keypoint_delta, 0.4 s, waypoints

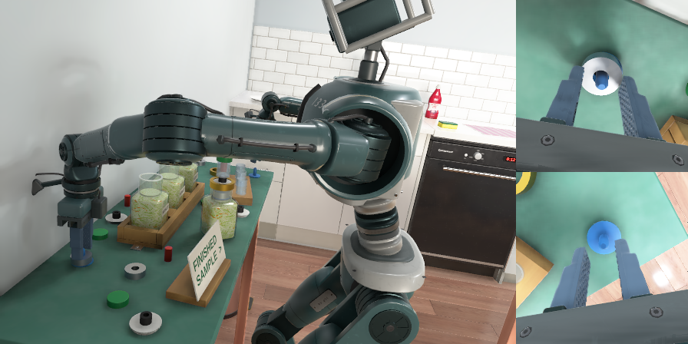R 43 417 1435, -12 99 6, 51 1 86, 26. L -308 453 765, -1 100 -1, 1 1 100, 36. Base. Camera 485, 4 31 95, 99 -11 0

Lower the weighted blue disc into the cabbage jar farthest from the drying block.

R500500500 L500500500499500471500500529 B500500500
